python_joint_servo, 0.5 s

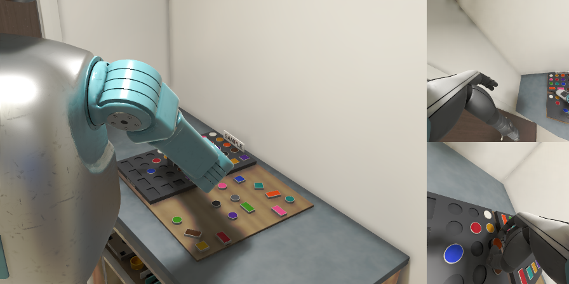R joints 33 25 -45 81 9 -64 45, 543 -222 32, 0 -10 -99, 100 -8 1, 11, tips 18 28 107, 18 64 108, 7 44 63. L joints 117 1 -59 70 66 -113 60, 473 -8 598, 0 0 -100, -100 0 0, 96, tips 15 12 123, 21 -106 124, 4 -106 125. Torso joints 436. Base. Camera -668 -440 830, 86 7 -51, 10 -99 3
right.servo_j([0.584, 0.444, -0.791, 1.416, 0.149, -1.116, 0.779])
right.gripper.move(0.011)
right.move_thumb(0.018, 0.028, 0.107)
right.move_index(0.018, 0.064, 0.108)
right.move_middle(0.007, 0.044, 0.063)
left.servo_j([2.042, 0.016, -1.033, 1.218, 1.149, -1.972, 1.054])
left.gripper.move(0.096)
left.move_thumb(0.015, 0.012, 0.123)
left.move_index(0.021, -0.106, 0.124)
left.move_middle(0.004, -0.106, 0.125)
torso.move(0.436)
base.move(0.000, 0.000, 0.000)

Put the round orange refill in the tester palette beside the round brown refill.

right.servo_j([0.579, 0.437, -0.793, 1.395, 0.140, -1.096, 0.783])
right.gripper.move(0.000)
right.move_thumb(0.017, 0.033, 0.104)
right.move_index(0.019, 0.057, 0.105)
